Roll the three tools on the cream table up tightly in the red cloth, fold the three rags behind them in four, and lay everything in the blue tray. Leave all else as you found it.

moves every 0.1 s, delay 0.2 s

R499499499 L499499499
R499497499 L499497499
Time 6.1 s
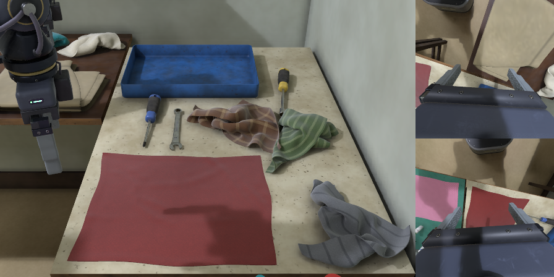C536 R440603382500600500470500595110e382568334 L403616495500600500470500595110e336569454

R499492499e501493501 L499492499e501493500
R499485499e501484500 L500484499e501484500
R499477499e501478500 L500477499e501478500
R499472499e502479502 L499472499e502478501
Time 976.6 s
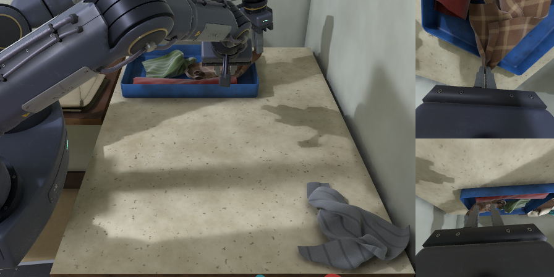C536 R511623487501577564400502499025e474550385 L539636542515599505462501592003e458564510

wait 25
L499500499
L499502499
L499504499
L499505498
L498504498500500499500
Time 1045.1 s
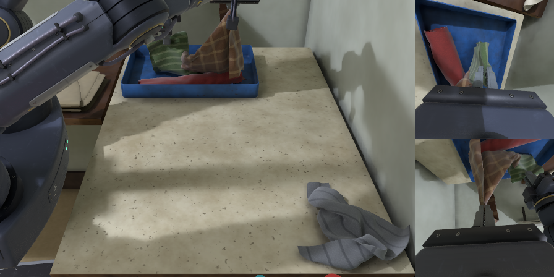C536 R515587505500560580400499501002e472549392 L472621531501587549501451587007e416513494

R496483470495500500500 L491479478511499500504
R495486469495500500500 L491482477510500500500
R495491469495500500500 L490488476508500500500
R496495467495500500500 L490493474506500500500
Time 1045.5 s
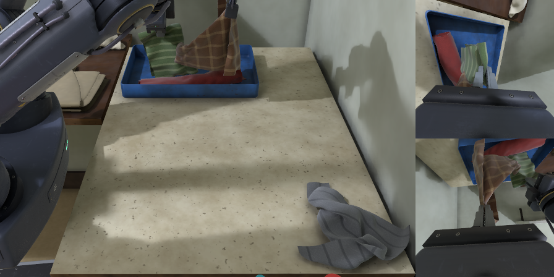C536 R514580493501565576400500501002e469541384 L468612523501579562500438579007e412511490

R496499466495500500500 L491497473505500500500
R496501466494500500500 L491499473504500501500
R496503465494500500500 L490501472503500501500
R496503466495500500500 L490501472503500500500
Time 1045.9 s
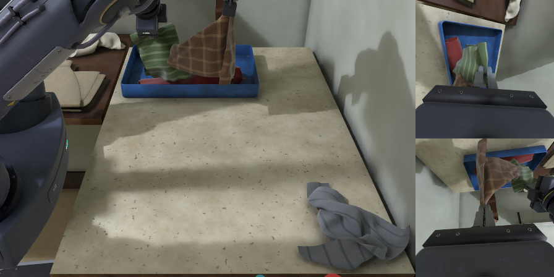C536 R513580480501570571400500501002e467535374 L464611513501574568501432574007e412510487

R496502469495500500500 L490501475503500500500
R496501474496499500500 L492500478503500500500
R497501482497499500500 L494500485
R498501488498500501500 L496500490
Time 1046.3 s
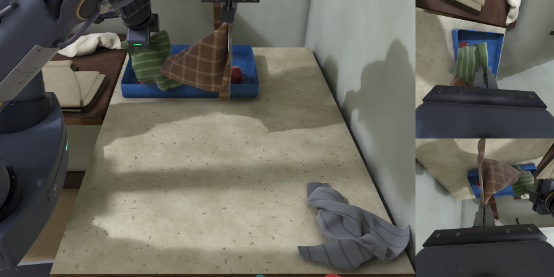C536 R511581467501575566400500501002e464530366 L461611502501571571501429571007e415510483

R498500494
L499500498
hold
hold
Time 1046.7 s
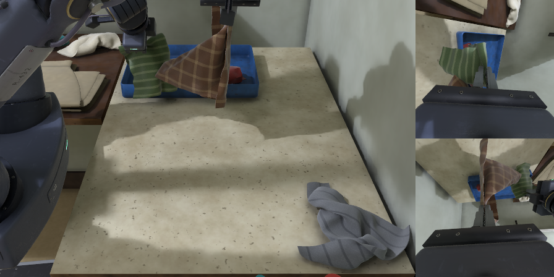C536 R511581464500576565400499501002e463530364 L460611500501570571501429570007e416510482

hold
R499499500
R499499501
hold
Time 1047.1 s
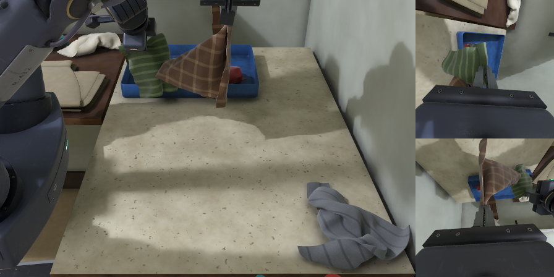C536 R511581464500576565400499501002e463530364 L460611500501570571501429570007e416510482

hold
hold
hold
hold
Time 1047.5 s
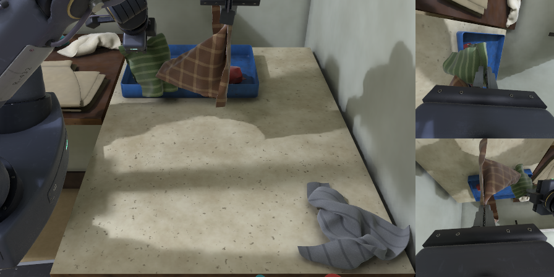C536 R511581465500576565400499501002e463530365 L460611500501570571501429570007e416510482

hold
L499500500
hold
hold
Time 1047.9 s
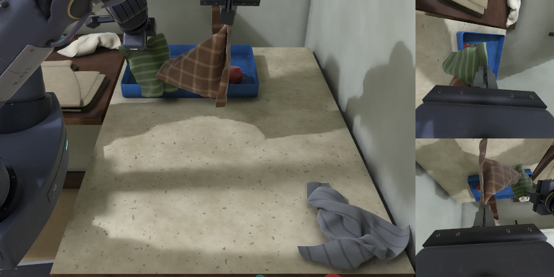C536 R511581465500576565400499501002e463530365 L460611500501570571501429570007e416510482

hold
hold
hold
hold
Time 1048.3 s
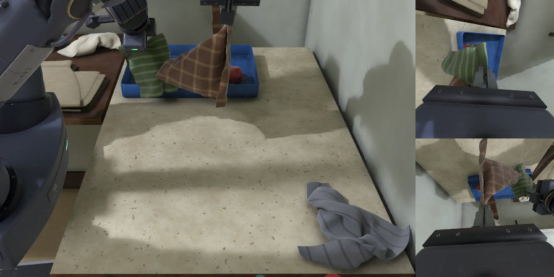C536 R511581465500576565400499501002e463530365 L460611500501570571501429570007e416510482

hold
hold
hold
hold
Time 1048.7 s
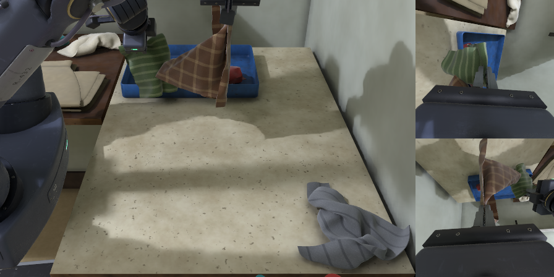C536 R511581465500576565400499501002e463530365 L460611500501570571501429570007e416510482

hold
hold
hold
hold
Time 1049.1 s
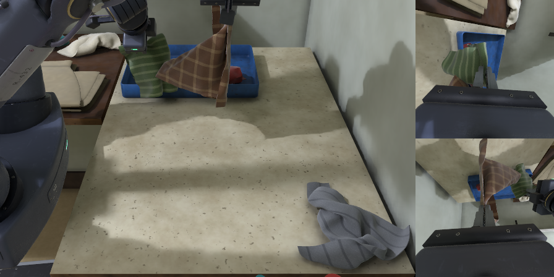C536 R511581465500576565400499501002e463530365 L460611500501570571501429570007e416510482

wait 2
R498501499 L499501499
R498504499500500499500 L498504499501500500500
R498508499 L497508498
R497511499 L496512497
R496513498499500500500 L496515496
R497514497499500499500 L495517495
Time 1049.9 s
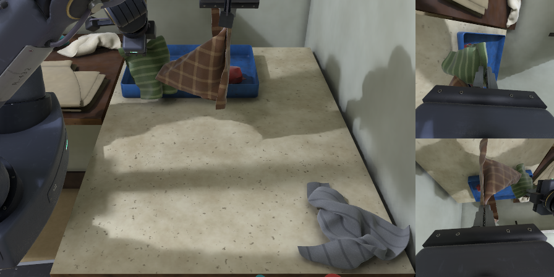C536 R511584465500576565400500501002e463530364 L460614500501570572501428570006e419510481

R497515495 L495517492
R498514494498500500500 L495516489501499500500
R498513492 L496515486
R498511492498500500500 L496514486
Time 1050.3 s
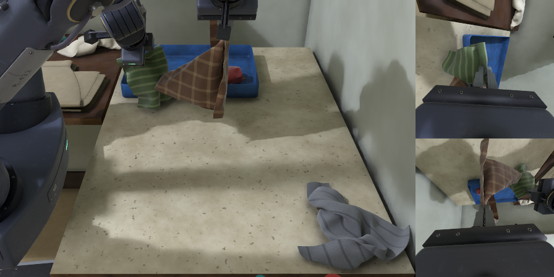C536 R510590463501577564400500501002e464531363 L458621497500570572501428570006e427513477

R498511490498500499500 L496513485499500499500
R498511490497500500500 L496514484498500499500
R498513488497500500500 L496516482497500500500
R499513486497500500500 L496517480497500500500
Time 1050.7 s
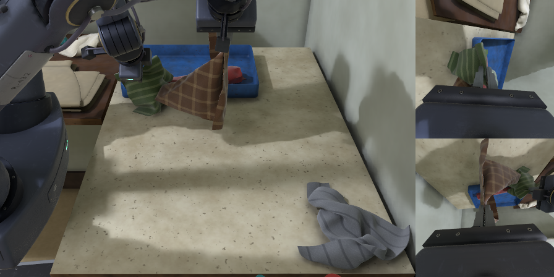C536 R509595460501579561400501501002e464531362 L457627491500569572500428569006e433516471

R499512485498500500500 L496516479496500500500
R499512484498500500500 L496517478495500500500
R499513483498500500500 L496517478494500500500
R499513483497500500500 L497517478494500500500
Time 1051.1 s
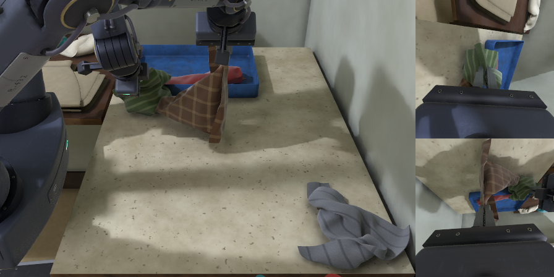C536 R509600454501581559400500501002e464531359 L455634483500573569500431573006e439519466

R499512484497500500500 L497516477493500500500
R500511484497500500500 L497515478492500500500
R500510484498500500500 L496513478491500500500
R500509484498500500500 L496513478491500500500e506505502
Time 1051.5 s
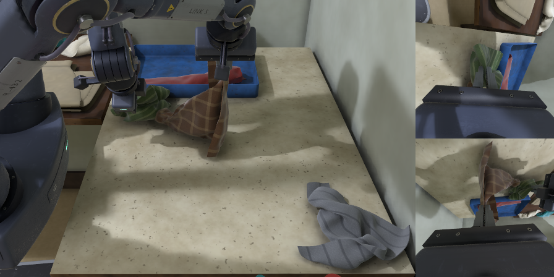C536 R509606448501583556400500501002e463531356 L454641474500578562500438578006e443522462

R501508484498500500500 L497513478490500500500
R500508484498500500500 L497512479489500500500
R500507486 L497510481489500500500
R499505488 L498508485491500500500
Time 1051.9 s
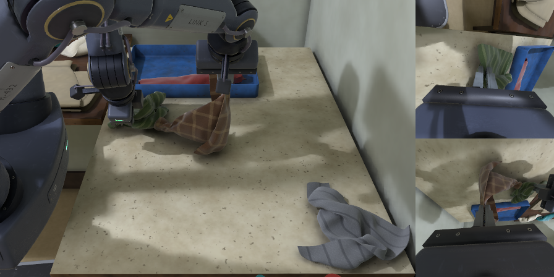C536 R510610441500585553400500501002e463531353 L453647465500586551500449586007e445524463

R499504492499500500500 L499506490493500500500
R499502495 L499503494495500500500
L499501497
hold
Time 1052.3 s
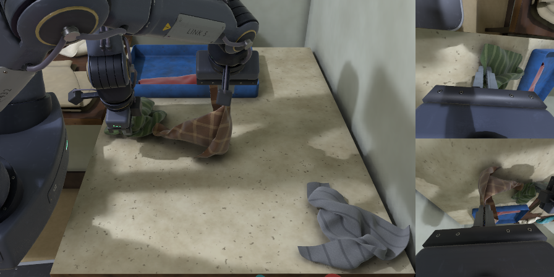C536 R510612437501585552400500501002e463531351 L453650459500591541500459591006e445524465

L499500500
hold
hold
hold
hold
